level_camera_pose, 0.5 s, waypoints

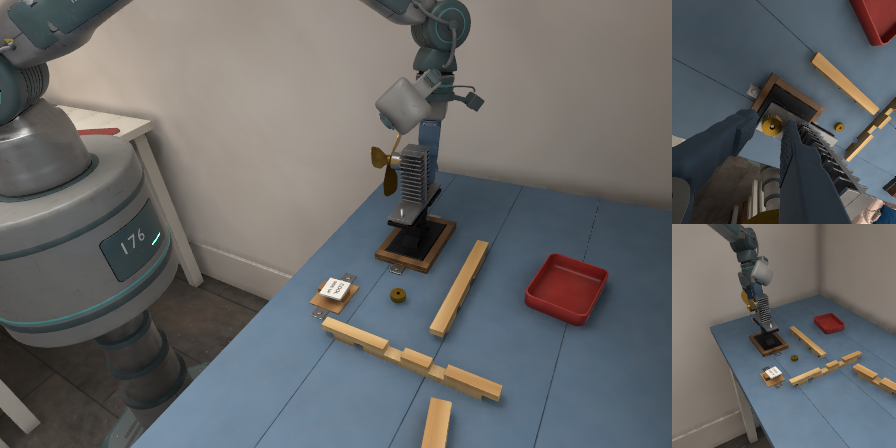R 116 409 707, -13 97 -21, -25 -23 -94, 34. Base. Camera 1340, -7 58 81, 99 12 0
R529602427487597479475477406034 B500500500

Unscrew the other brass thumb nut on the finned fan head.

R529601427487597479475477406034
